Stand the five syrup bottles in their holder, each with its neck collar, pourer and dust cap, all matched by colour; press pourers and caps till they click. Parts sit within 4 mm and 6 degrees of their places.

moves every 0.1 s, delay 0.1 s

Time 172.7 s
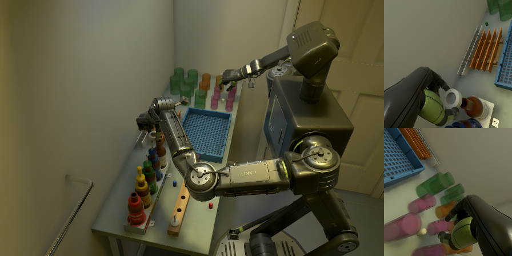C539 R548731614478592532403476504013t515527625i515567625m506543574r490540566l478539560e634644573 L467702487500600500562500421024t515481624i514429625m506455564r490457557l479459552e512670399

R500498497
hold
hold
hold
L508503499
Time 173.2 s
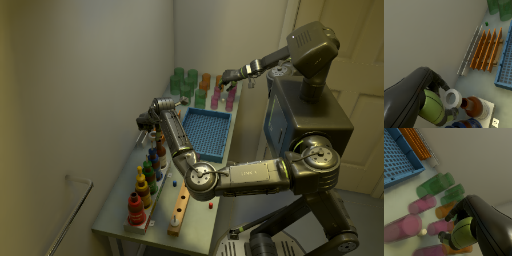C539 R548730614479592532403476504013t515527625i515567625m506543574r490540566l478539560e634644572 L467702487500600500562500422024t514481624i514429625m506455564r490457557l479459552e512670399

L514508498501500500500
L511509497
L505507498
L502505499500500499500
L501504499
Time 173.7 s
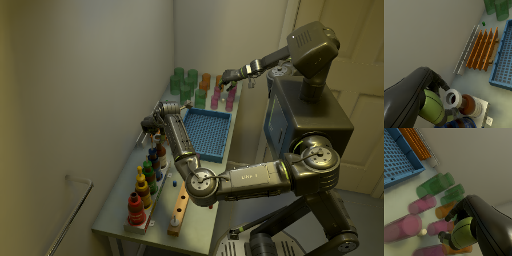C539 R548730613478592532403476504013t515527625i515567625m506543574r490540566l478539560e634644572 L471706487500600501562501422024t514481624i514429625m506455564r490457557l479459552e513673397

L501503499
L501503499
hold
hold
L500499499
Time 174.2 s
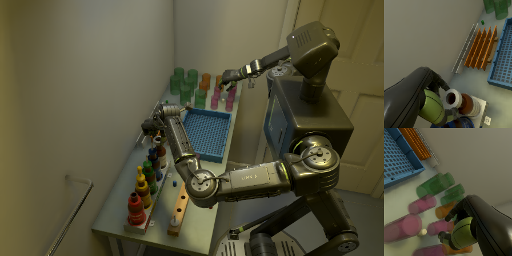C539 R548730614478592532403476504013t515527625i515567625m506543574r490540566l478539560e634644573 L472708487501600501562500422024t514481624i514429625m506455564r490457557l479459552e513674397

hold
L501500499
L501505499
L501510499
L500514499
L500516499
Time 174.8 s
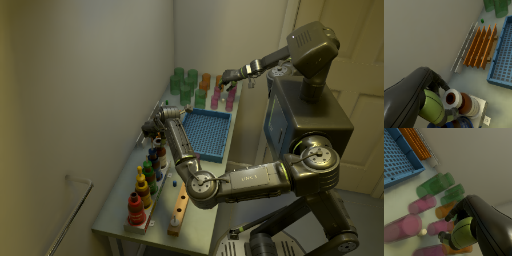C539 R548730614478592532403476504013t515527625i515567625m506543574r490540566l478539560e634644572 L472711487501600501562500422024t514481624i514429625m506455564r490457557l479459552e513676397

L501514499
L501510498t501493499
L501505499
hold
L501501499t502492499i502508498
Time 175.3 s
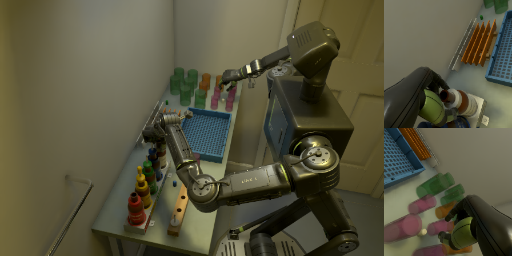C539 R548730613478592532403476504013t515527625i515567625m506543574r490540566l478539560e634644572 L472717487501600501562501422024t514481624i514429625m506455564r490457557l479459552e514679397

Lt502490499i502510498m500500499r500500499
Lt502488498i502511498l500499500
Lt501487498i501512498
Lt501486497i501514497m500500499
Lt502485497i502515496
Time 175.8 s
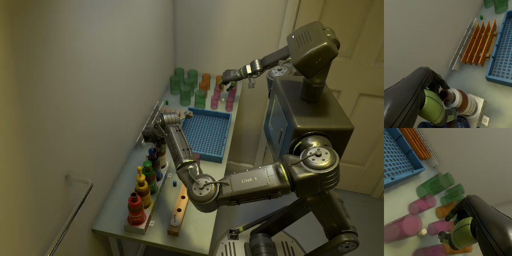C539 R548730614478592532403476504013t515527625i515567625m506543574r490540566l478539560e634644573 L472717487501600501562501422023t515480624i515430625m506455563r490457556l478458551e514679397

Ll500500499
hold
Lt501489498i502511498
L501500499t500496500i500504500l500500501
L501499499t500501500i500499500
Lt500503500i500497500
L500497499t500505500i500495500
L500487499t500508500i500491500m500501505r500500503l501502502
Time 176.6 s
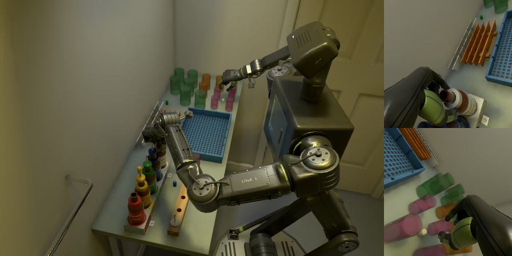C539 R548730614478592532403476504013t515527625i515567625m506543574r490540566l478539560e634644573 L472717487501600501562500422025t515482624i515428625m506455563r490457556l478458551e514679397

L501475499t500504500m500501506r500501504l500501503
L505468499500501500500i500496500m500500506r500502507l501502505
L510467497500502500500m500500506l500500503e496482497
L524479492500504500500m500500505r500499503l500500503e498489489
L537495488500506500500r500500502l500500502
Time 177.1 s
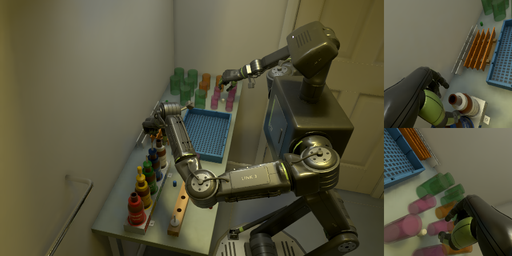C539 R548730614478592532403476504013t515527625i515567625m506543574r490540566l478539560e634644572 L474704487501600501561501421035t515487624i515420625m506456570r490459563l478460556e513673396

L543511486500508500500m500500502r500500502
L542521485499508500500
L539529486499508500500r500501501l501500501
L534533487500507500500
L527535489500506500500
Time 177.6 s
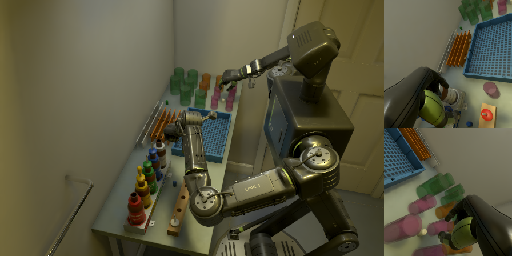C539 R548730613478592532403476504013t515527625i515567625m506543574r490540566l478539560e634644573 L497713479500600500548500412034t515487624i515420625m506456574r490460566l479460559e518682382

L520534491500505500500l500501501
L512527494
L505519497
L501509499
L500503499
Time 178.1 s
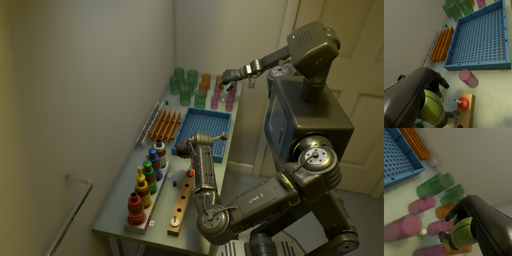C539 R548730614478592532403476504013t515527625i515567625m506543574r490540566l478539560e634644573 L504728476500600500543500410034t515487624i515420625m506456574r490460566l479461560e522690378

hold
L500499499500501500500
hold
L500499499500500500500
L500500499t500495500i500505500
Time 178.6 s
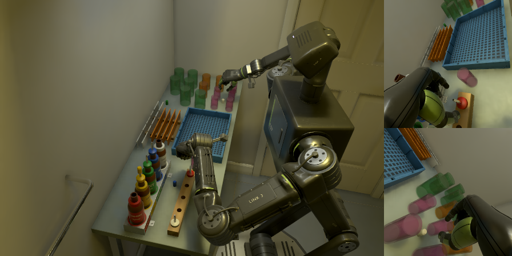C539 R548730614478592532403476504013t515527625i515567625m506543574r490540566l478539560e634644573 L504728476500600500543500410034t515487624i515420625m506456574r490460566l479461560e522690378

L500505499
L499511499t500495500i500505500
L499516499t500496500i500505500
L499518499t500496500i500505500
L500515499i500505500
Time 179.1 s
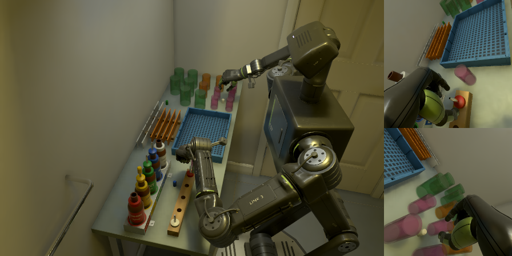C539 R548730614478592532403476504013t515527625i515567625m506543574r490540566l478539560e634644573 L504734476500600500543500410025t515481624i515426626m506456574r490460566l479461560e523692378

L500510499t500496500i500506500e501502500
L500505499t500496500i500505500
Lt500496500i500506500
Lt500496500i500506500
Lt500496500i500506500
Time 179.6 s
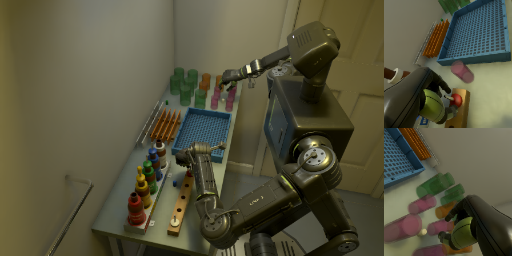C539 R548730614478592532403476504013t515527625i515567625m506543574r490540566l478539560e634644573 L504738476500600500543500410015t515476624i515434626m506456574r490460566l479461560e524694378

Lt500496500i501506500
Lt500496500i501506500
Lt500496500i501506500
Lt499496500i500506500
Lt499495500i500506500
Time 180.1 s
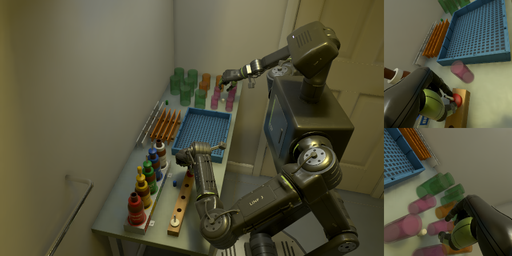C539 R548730614478592532403476504013t515527625i515567625m506543574r490540566l478539560e634644573 L504738476500600500543500410004t515469624i516444626m506456574r490460566l479461560e524694378

Lt500495500i501505499
Lt500495500
Lt500498499i500504499
Lt501492497i501506498m500500499r500500499l500500499
Lt501488496i501510497m500500497r500500497l501500497
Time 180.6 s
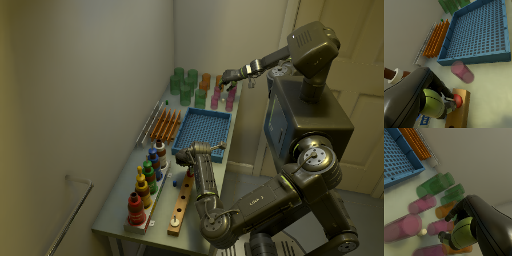C539 R548730614478592532403476504013t515527625i515567625m506543574r490540566l478539560e634644573 L504738476500600500543500410000t515468625i517449626m506456574r490460566l479461560e524694378

Lt501487496i502512496
Li502513495m500500497r500500497l501499497
Lt502488496m500500497r500500497l501499497
Lm500500497r500500497
hold
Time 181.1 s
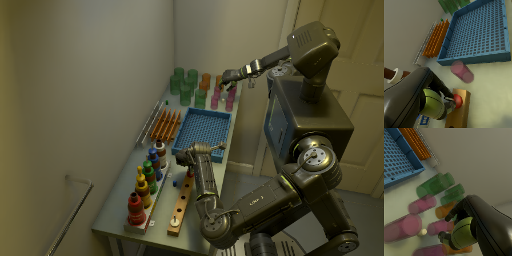C539 R548730614478592532403476504013t515527625i515567625m506543574r490540566l478539560e634644573 L504738476500600500543500410000t515466624i517449626m506456569r491460561l479460555e524694378

L500499498m500500497r500500497l500500498
hold
hold
Lm500500497r499499498l500499498
hold
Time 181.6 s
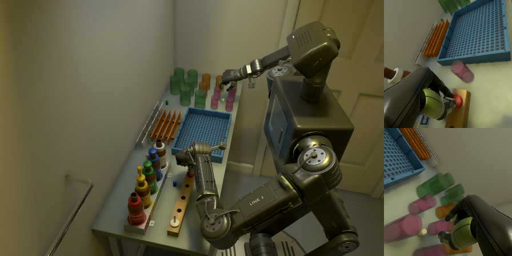C539 R548730614478592532403476504013t515527625i515567625m506543574r490540566l478539560e634644573 L504738475500600500543500410000t515466624i517449626m506456565r490460558l479460552e524694377

L500494499
L500484499m500499498r500498499l500499499
L498477498
L495475494500499500500
L491471487500497500500
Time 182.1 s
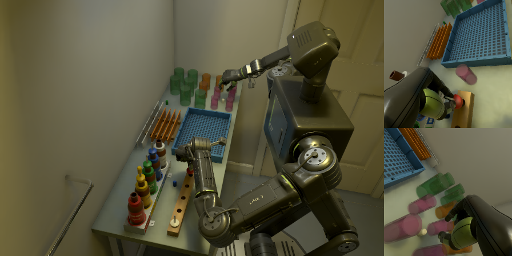C539 R548730614478592532403476504013t515527625i515567625m506543574r490540566l478539560e634644573 L503730474500600500543500410000t515466624i517449626m506455562r490458556l478458551e522690377

L485464479500496500500
L482460472500495500500
L480460468500494500500
L480462466500494499500
L479464464500493499500
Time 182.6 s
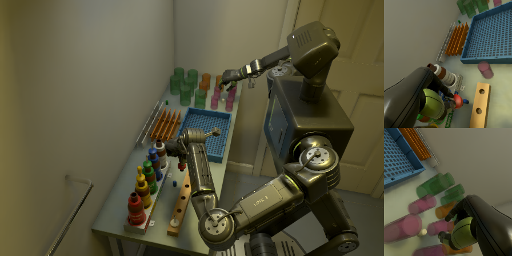C539 R548730613478592532403476504013t515527625i515567625m506543574r490540566l478539560e634644573 L494711461499600500551501414000t515466624i517449626m506455562r490458556l478458551e522680368

L477467461500492500500e506477477
L476471460500492500500
L473475459500491500500
L470480459499491500500
L466485460499491500500
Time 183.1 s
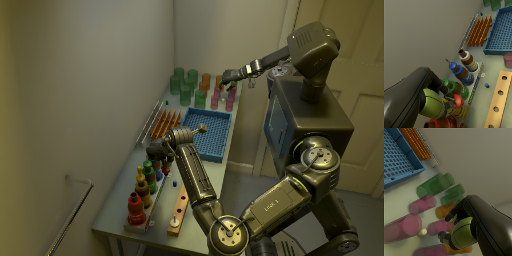C539 R548730613478592532403476504013t515527625i515567625m506543574r490540566l478539560e634644573 L478694438500600500565500424000t515466624i517449626m506455562r490458556l478458551e526669354

L462491462500490500500
L460497466500491500500
L460502471500492500500
L466505479500493500500
L476507487500496500500
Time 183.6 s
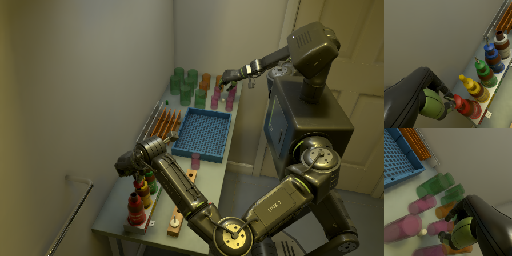C539 R548730613478592532403476504013t515527625i515567625m506543574r490540566l478539560e634644573 L459693422501600500576500435000t515466624i517449626m506455562r490458556l478458551e527667353

L487505493500498500500
hold
hold
hold
L501500499
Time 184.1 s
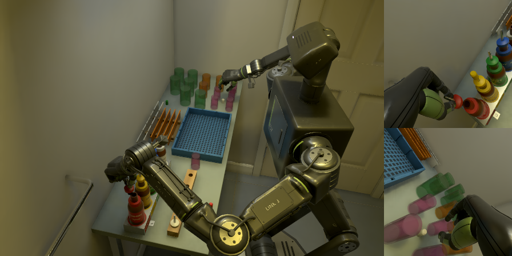C539 R548730614478592532403476504013t515527625i515567625m506543574r490540566l478539560e634644573 L454694420501600500578500437000t515466624i517449626m506455562r490458556l478458551e525668355

hold
L501500500500500501500
L506502501
L510506502501500501500
L507507501
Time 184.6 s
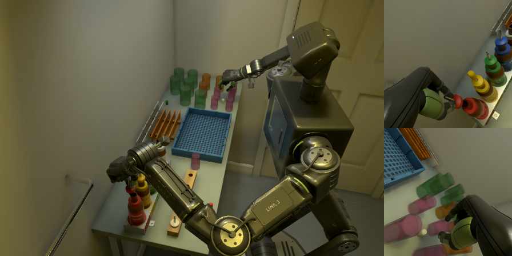C539 R548730614478592532403476504013t515527625i515567625m506543574r490540566l478539560e634644573 L456696421500600501578501437000t515466624i517449626m506455562r490458556l478458551e527669354

L503505499
L501505499
L500505499
Le501499499
hold
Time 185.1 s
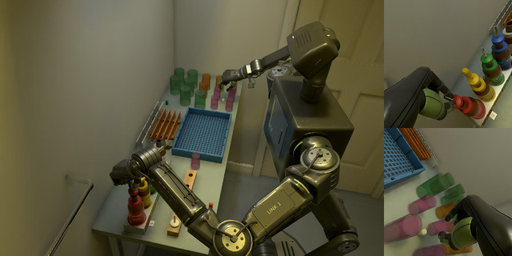C539 R548730614478592532403476504013t515527625i515567625m506543574r490540566l478539560e634644573 L456699421499600501578501437000t515466624i517449626m506455562r490458556l478458551e527670353

hold
hold
L501500499
L501506499
L500513499t503488497i502512496r500499500
L500515499
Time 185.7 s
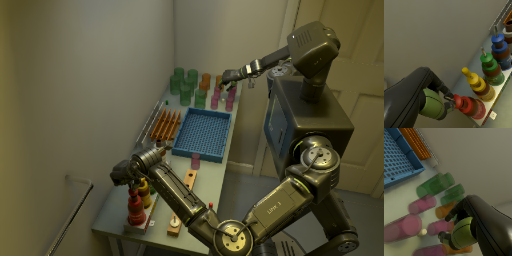C539 R548730614478592532403476504013t515527625i515567625m506543574r490540566l478539560e634644573 L456701421499600501578501437000t515466624i517449626m506455562r490458556l478458551e528671353

L501514499
L501516499
L501518499500500499500
L501519499t501488496i502512495
L500520498
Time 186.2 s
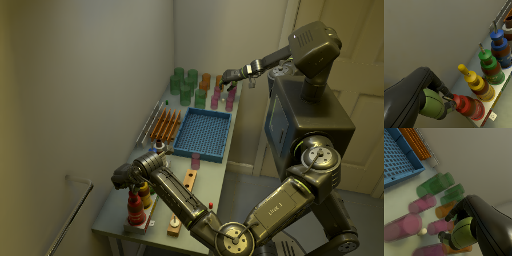C539 R549730614478592532403476504013t515527625i515567625m506543574r490540566l478539560e634644573 L456704421498600502578503437000t515467624i517449625m506455562r490457556l478458551e528673353

L500520498
hold
hold
L499505498500500499500t501490498i502509497
L500507498t500497499i500503499
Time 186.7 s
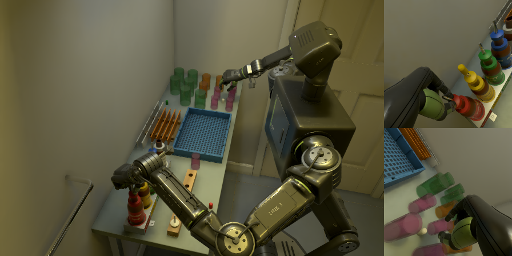C539 R549730614478592532403476504013t515527625i515567625m506543574r490540566l478539560e634644573 L456704421498600502578503437000t515467624i517449625m506455562r490457556l478458551e528673353

L501505499500500499500t500501500i500499500
L502500498t500503500i499496500
L501496499t500505500i499495500
L501491499t500512500i498483499m500501505r500502503l500501503
L501482499t500507500m500501504r500502506
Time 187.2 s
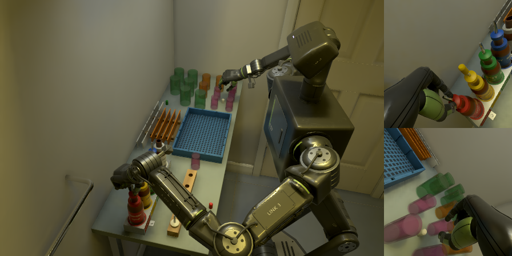C539 R548730614478592532403476504013t515527625i515567625m506543574r490540566l478539560e634644573 L456704421499600502578501437005t515470624i516446625m506455562r490457556l478458551e528672353

L501475499t500501500i499490500m500501507r500501504l501502506
L504469499m500500503r500500502l500501503
L509469498500499500500t500497500m500500502r500500502
L522484497499498500500m500500502l500500502
L534502496499496500500r500500502
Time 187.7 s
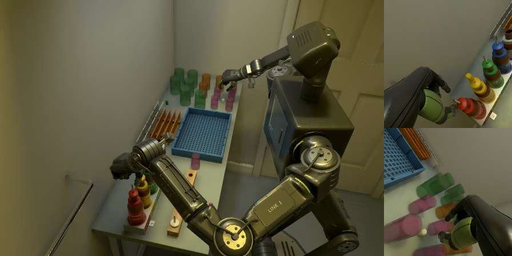C539 R548730614479592532403476504013t515527625i515567625m506543574r490540566l478539560e634644573 L459689421499600502579502438016t515474624i515432625m506456569r490459562l478460556e528667351

L539518494500496500500m500500502r500500502
L539527494500496500500m500500502r500500502l500500502e523510479
L536534495500496499500m500500502r500500502e523510481
L532537496500497499500m500500502
L528540497500497499500m500500502r500501501l501500501
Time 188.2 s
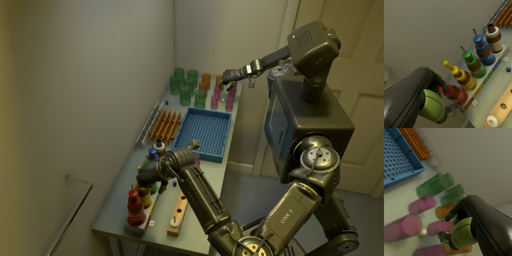C539 R548730613478592532403476504013t515527625i515567625m506543574r490540566l478539560e634644573 L480703418499600501583501444015t515474624i515432625m506457572r490459565l478461559e541673340

L524542497499497500500m500500502
L519541497499498500500
L514538497
L507529497500499500500
L503519499
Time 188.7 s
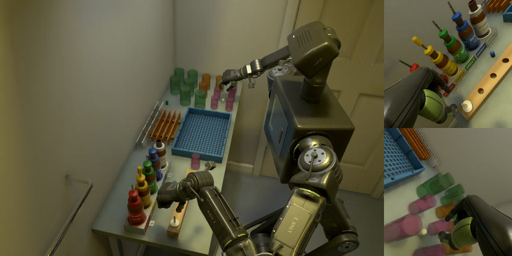C539 R548730614478592532403476504013t515527625i515567625m506543574r490540566l478539560e634644573 L490725417499600499585500448015t515474624i515432625m507457574r490460566l479461560e549681337

L501509499
hold
hold
hold
L499505499t500496500i500505500
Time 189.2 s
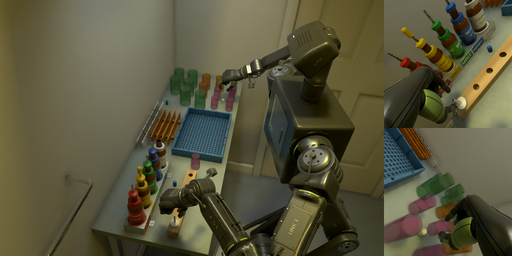C539 R548730614478592532403476504013t515527625i515567625m506543574r490540566l478539560e634644573 L491728417499600499585500448015t515474624i515432625m507457574r490460566l479461560e549682337

L499512498501500500500
L500517498t500496500i500505500
L500518498t500496500i500505500
L500515499i501505500
L500510499t500497500i501505500
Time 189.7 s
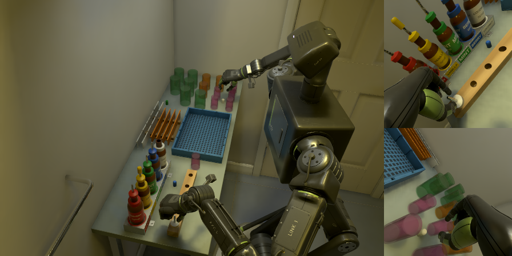C539 R548730614478592532403476504013t515527625i515567625m506543574r490540566l478539560e634644573 L491736416499600500585501448005t515468624i515440626m507457574r490460566l479461560e551685338

L500505499t500496500i501505500
Li500505500
Lt500496500i500505500
Lt500496500i501505500
Lt500498500i500503499
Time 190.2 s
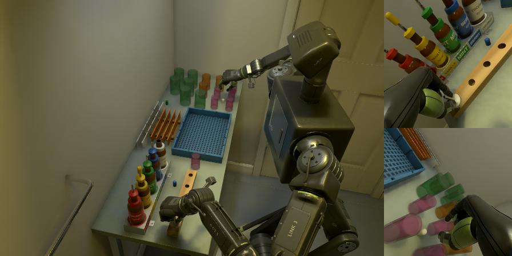C539 R548730614478592532403476504013t515527625i515567625m506543574r490540566l478539560e634644573 L491738416499600500585501448000t515465624i516445626m507457574r490460566l479461560e551686338

Lt500494498i501507497m500500498r500500499l500500498
Lt501491496i502510495m500500497r500500497
Lt501489496m500500497l501500497
Lt502486496i502510496m500500497r500500497
Li502512497m500500497r500500497l501500498
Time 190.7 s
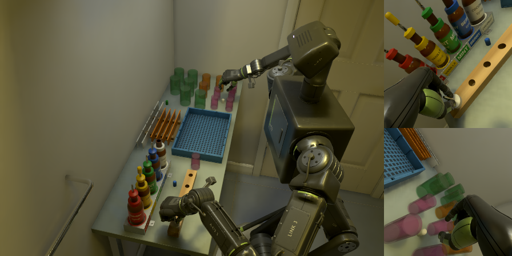C539 R548730614478592532403476504013t515527625i515567625m506543574r490540566l478539560e634644573 L491738416499600500585501448000t515463624i517446625m507457571r491460563l479461557e551686338

L500497499m500500497l500500498
L499488499i502514495m500500497r500500497l500500498
L499477501m500500497l500500498
L500465506500501500500m500500497r499500497l500500498e489485500
L501457513500502500500
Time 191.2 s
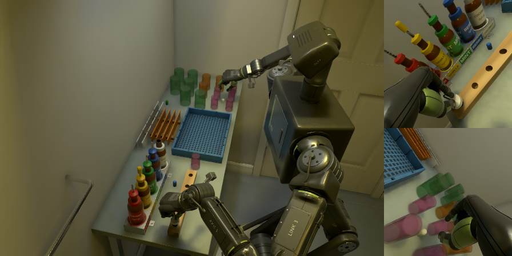C539 R548730614478592532403476504013t515527625i515567625m506543574r490540566l478539560e634644573 L491731417499600500585501448000t515463624i518447626m507457566r491460559l479460554e550684338

L500457524500503500500t503487496m500499498r500499498l500499498
L500463532500505500500
L499468538500506499500t504491498i500509497m500499498
L497471540500506499500t504494499i499506498m500499500r499498500l500499500
L494474542500506500500m500500502r499498501
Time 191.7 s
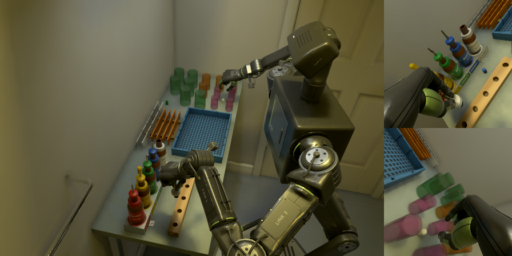C539 R548730614478592532403476504013t515527625i515567625m506543574r490540566l478539560e634644573 L491710434500600500581500441000t515463625i518447626m507456563r491459557l479459552e537678346

L492477543500506500500t503493498l500500501
L490479544500506500500m500501502r500500502e470488541
L487481544501506500500e474487541
L484483543501506500500t501492498m500500501l501500501
L482484543500505500500i501508497
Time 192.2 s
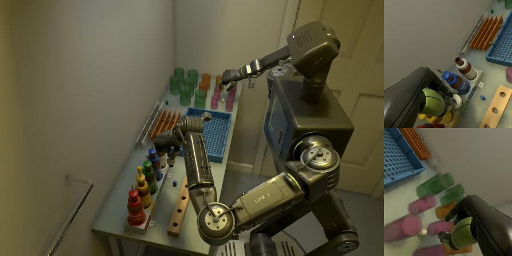C539 R548730614479592532403476504013t515527625i515567625m506543574r490540566l478539560e634644573 L484697461500600500572500431000t517464625i516446626m507456566r490458559l478459553e518672372

L479486542500505500500t500491497i501510497m500499499r500500499
L477489541501505500500t501490496i502511496r500499498l500500499
L476493538501505501500t501489496i502512496m500500498l500499498
L477497533501504501500t501488496i502513495m500500498r500499498
L483503523t501487496
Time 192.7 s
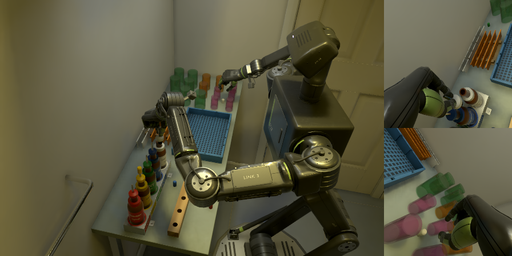C539 R548730614479592532403476504013t515527625i515567625m506543574r490540566l478539560e634644573 L472693483501600500566499425000t516463624i516447626m507455564r490457557l478458552e512666396

L490506513500501501500r500500499l500500499
L496504504t501489496i502511496
Lt500493498i501508498
Lt500494498i501507498m500500501r500500501l501501501
Lm500500502r500501502l501501502
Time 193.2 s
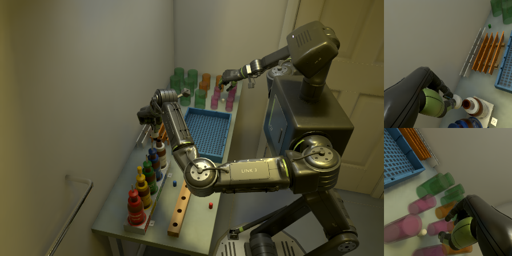C539 R548730613478592532403476504013t515527625i515567625m506543574r490540566l478539560e634644572 L469695487500600500565499424000t516463624i516446626m507455563r490457556l478458551e511667400

L501500499501500500500
L505500499503500502500m500501502r500501502l500500502
L509501499505500503500
L509503498505500503500
L507504498503500502500
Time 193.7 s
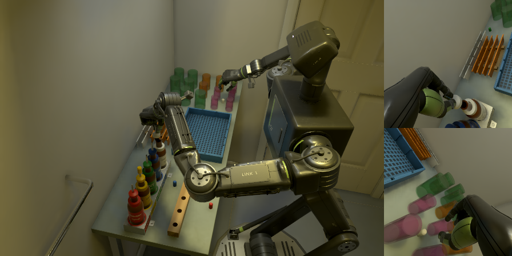C539 R548730614478592532403476504013t515527625i515567625m506543574r490540566l478539560e634644572 L471696487497600505565506424000t516463624i516446626m507456566r490459559l478459554e512670396

L504504499
L502504500
L501504500
L500504499
hold
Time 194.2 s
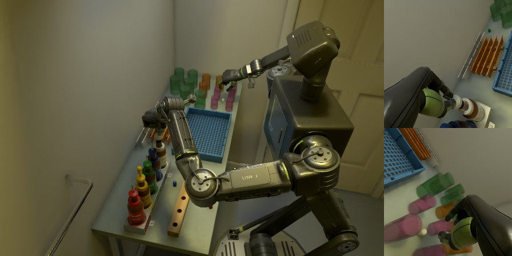C539 R548730614479592532403476504013t515527625i515567625m506543574r490540566l478539560e634644573 L472699488496600506565507424000t516463624i516446626m507456566r490459559l478459554e513672395

hold
hold
L501499499
hold
hold
L501503499
